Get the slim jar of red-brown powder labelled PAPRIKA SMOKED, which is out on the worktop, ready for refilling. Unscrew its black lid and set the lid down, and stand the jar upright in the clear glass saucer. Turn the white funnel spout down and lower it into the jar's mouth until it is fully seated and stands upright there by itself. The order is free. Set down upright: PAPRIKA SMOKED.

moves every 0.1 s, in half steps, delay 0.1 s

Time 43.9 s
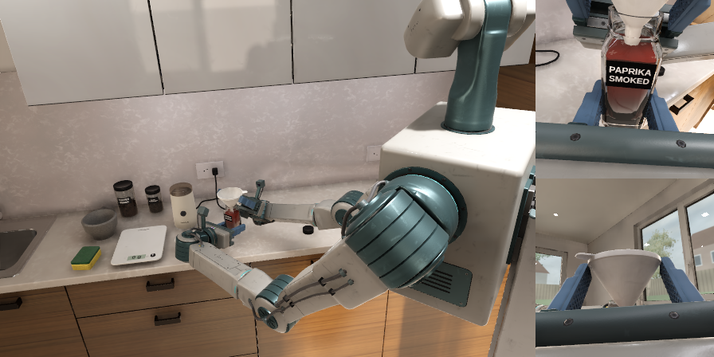C525 R464642517459434436418496557076e555650499 L468672522556521580582499443041e502656413

hold
hold
hold
hold
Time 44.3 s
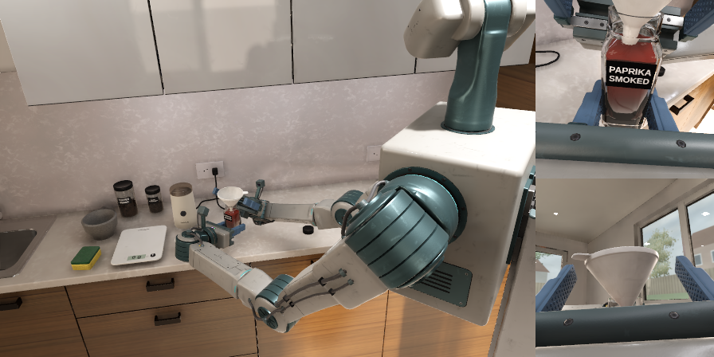C525 R464643517459435436418496557110e555650499 L468672522556521580582499443041e502656413

hold
R502500496506500495500
R500506494515500489500
R499514490528502478500
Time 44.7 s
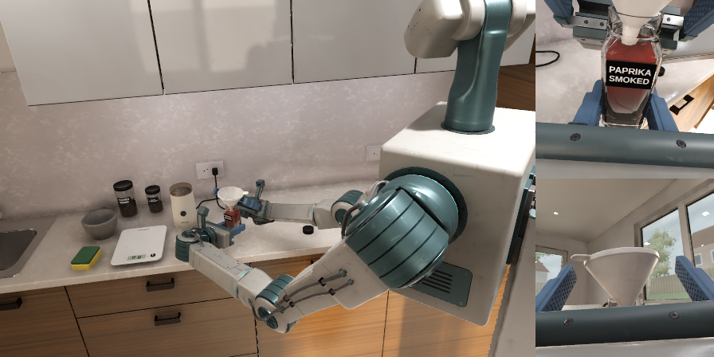C525 R464643517458437434418496556110e556650499 L468672522556521580582499443041e502656413

R497522488540502471500
R497532488553502462500
R497540488562500455500
R497546490568500449500
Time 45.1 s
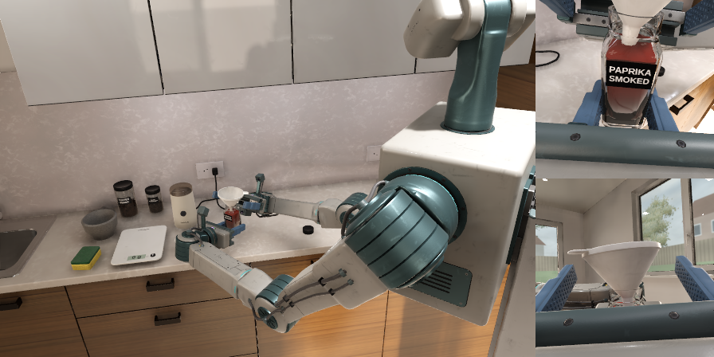C525 R463647515449460424417497556110e561653500 L468672522556521580582499443041e502656413

R497548492570500448500
R498548494570502450500
R498546494568502451500
R500540496562502457500
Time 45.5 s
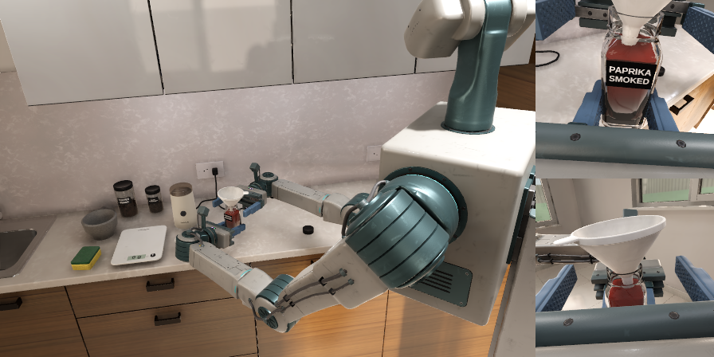C525 R463655514444506417417499556110e563654501 L468672522556521580582499443041e502656413

R502532496551500464460
R502524498538500473460
R502516500528500480460
R502510500521500486500
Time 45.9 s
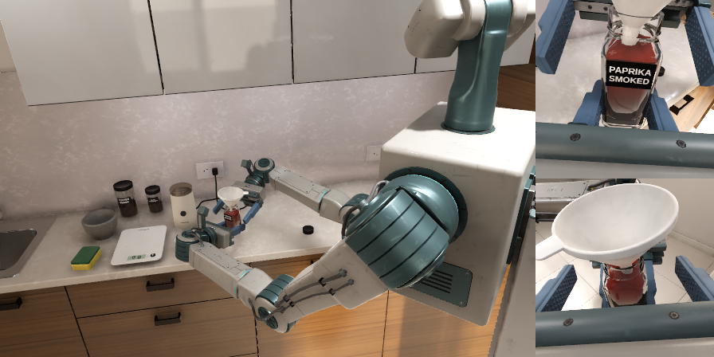C525 R463661514449539424417500556110e561653499 L468672522556521580582499443041e502656413

R502506500517500487500
R502504498511500493470
R502500498506500496460
R502498496502500498460
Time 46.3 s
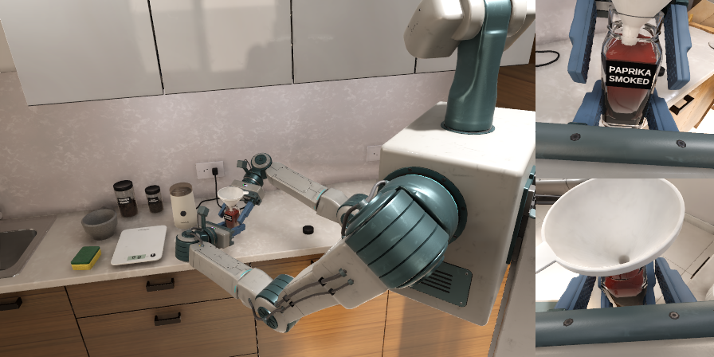C525 R463663514451549428417501556056e559653499 L468672522556521580582499443041e502656413

R502496496500500500460
R502496496500500500490
R502496498500500500490
R502496498500500500490
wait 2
